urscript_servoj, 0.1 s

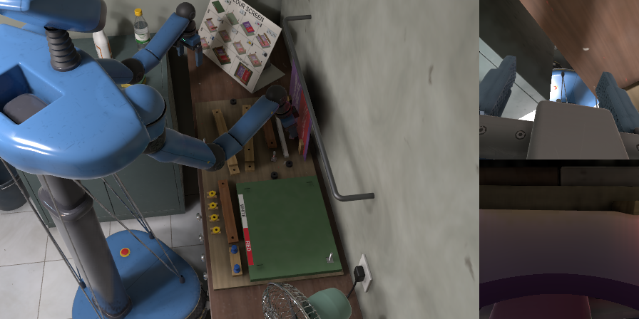R joints 8 32 81 -8 -95 22, 671 -329 51, 29 -19 -94, -53 -85 0, 28. L joints 0 49 65 0 -114 0, 682 215 116, 0 0 -100, 0 -100 0, 94. Torso joints 694. Base. Camera -507 -1051 1547, 49 41 -77, 64 -77 0
servoj([0.1348, 0.5606, 1.4143, -0.1470, -1.6525, 0.3917]) # right
rq_move(179) # right
servoj([-0.0003, 0.8493, 1.1348, -0.0001, -1.9843, -0.0005]) # left
rq_move(0) # left
set_torso([0.694])
set_base([0.000, 0.000, 0.0000])

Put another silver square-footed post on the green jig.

servoj([0.1390, 0.5623, 1.4145, -0.1373, -1.6537, 0.3914]) # right
rq_move(255) # right
set_base([0.000, 0.000, 0.0005])
